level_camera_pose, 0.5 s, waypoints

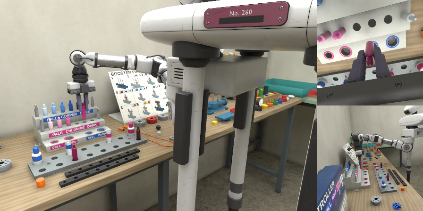R -341 301 1000, 1 100 -1, 78 0 63, 17. Base. Camera 1292, 0 28 96, 100 0 0
R415575500501600499578500563017 B500500500

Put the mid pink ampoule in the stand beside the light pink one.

R404581504500600500578500563013
